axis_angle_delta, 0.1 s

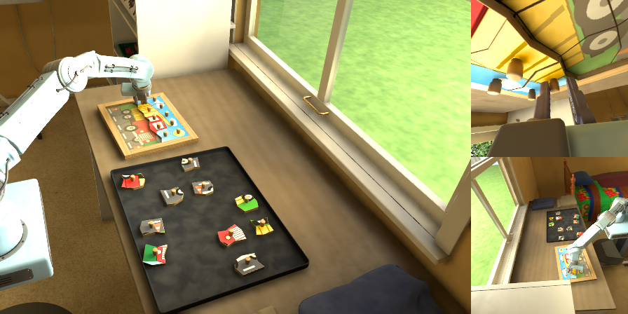R 599 556 802, 14 38 -91, -94 34 0, 25. Base. Camera 254 -912 1689, 37 70 -61, 91 -41 7

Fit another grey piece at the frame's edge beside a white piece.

position: 0.1 0.0 0.2
base: 0.0 0.0 0.0
